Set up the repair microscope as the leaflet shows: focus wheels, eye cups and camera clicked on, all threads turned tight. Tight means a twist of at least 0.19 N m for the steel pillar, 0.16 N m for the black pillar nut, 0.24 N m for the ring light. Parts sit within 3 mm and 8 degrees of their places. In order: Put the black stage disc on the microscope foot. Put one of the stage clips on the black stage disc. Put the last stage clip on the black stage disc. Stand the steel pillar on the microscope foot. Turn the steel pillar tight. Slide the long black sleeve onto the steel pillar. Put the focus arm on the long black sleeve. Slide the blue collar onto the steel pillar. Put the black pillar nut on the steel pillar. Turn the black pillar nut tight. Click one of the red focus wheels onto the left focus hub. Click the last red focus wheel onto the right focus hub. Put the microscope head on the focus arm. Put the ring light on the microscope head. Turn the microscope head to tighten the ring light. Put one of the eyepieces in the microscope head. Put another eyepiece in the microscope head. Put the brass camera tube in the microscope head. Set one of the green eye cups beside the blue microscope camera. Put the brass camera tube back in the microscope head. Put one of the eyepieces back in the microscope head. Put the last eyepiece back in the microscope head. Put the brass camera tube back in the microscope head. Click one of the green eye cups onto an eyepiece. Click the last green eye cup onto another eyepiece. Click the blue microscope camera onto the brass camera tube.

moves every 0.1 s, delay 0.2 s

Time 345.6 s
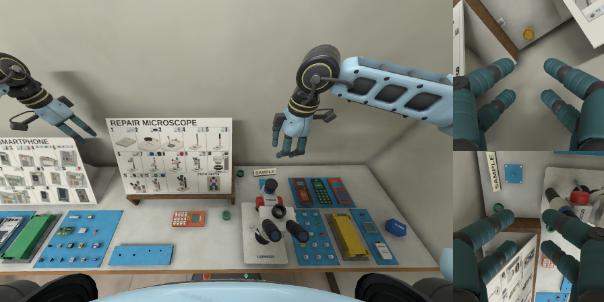C551 R545583324500600500505500400026t519479631i519521631m481521631r481479631e609534282 L380593348510599509416503554028t519522631i519478631m481478631r481522631e381543266 E500550

L509579506
L509578506
L509575506
L508562505
L507546503
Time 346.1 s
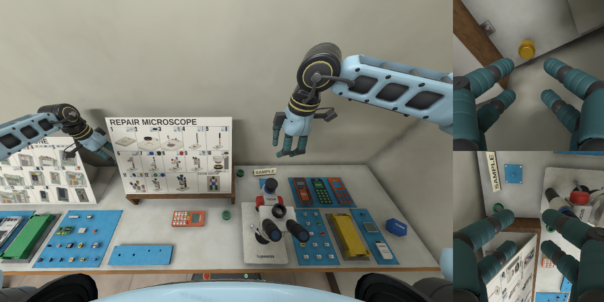C550 R545582324500600500505500400026t519479631i519521631m481521631r481479631e609534282 L382627352510599508413504550028t519522631i519478631m481478631r481522631e384551272 E500550

L506526501
hold
hold
hold
hold
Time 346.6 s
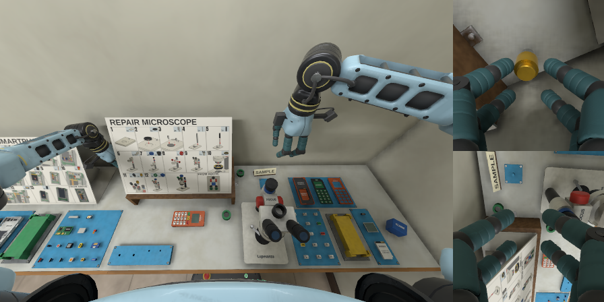C551 R545582324500600500505500400026t519479631i519521631m481521631r481479631e609534281 L384643353510599509414504550028t519522631i519478631m481478631r481522631e388558277 E500550

hold
hold
hold
L502498499
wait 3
L502502499
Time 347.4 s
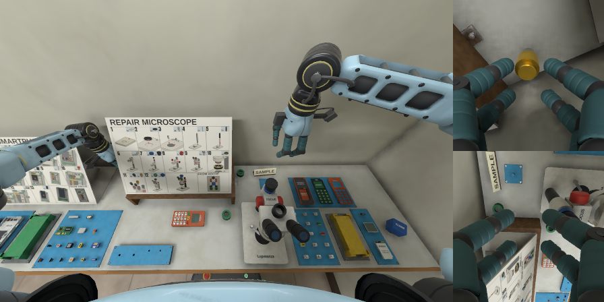C551 R545582324500600500505500400026t519479631i519521631m481521631r481479631e609534282 L385643353510599509414504551028t519522631i519478631m481478631r481522631e388558277 E500550

L503506500
L504512501
L504517501
L504520501
L504520501
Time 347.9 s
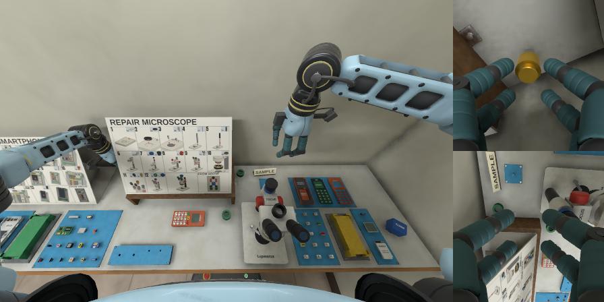C550 R545582324500600500505500400026t519479631i519521631m481521631r481479631e609534282 L385646353510599509414504551028t519522631i519478631m481478631r481522631e389559278 E500550

L503515501
L502509500
L501503499
hold
hold
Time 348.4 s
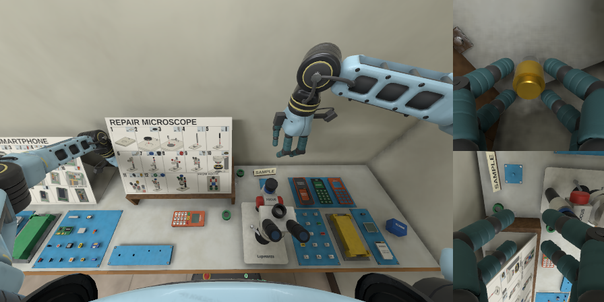C551 R545582324500600500505500400026t519479631i519521631m481521631r481479631e609534281 L386653354510599509414504551028t519522631i519478631m481478631r481522631e392564281 E500550

hold
L501499499t500495500i500505500m500504500r500495500
hold
Lt500495500i500505500m500504500r500495500
Lt500495500i500505500m500504500r500495500
Lt500495500i500505500m500504500r500495500
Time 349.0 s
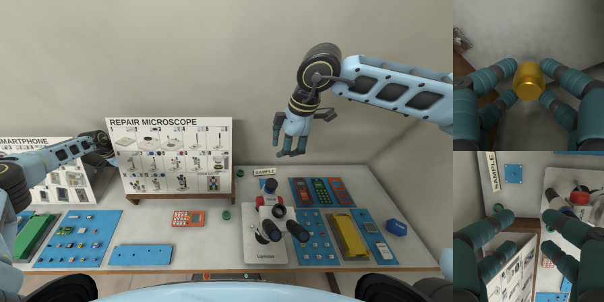C551 R545582324500600500505500400026t519479631i519521631m481521631r481479631e609534282 L386653354510599509414504551020t519518631i519482631m481481631r481518631e392564281 E500550

Lt500495500i500505500m500504500r500495500
Lt500495500i500505500m500504500r500495500
Lt500499500i500502500m500501500r500498500
Lt500497498i500506497m500506498r500494497
Lt500494497i500511495m500511496r500489495
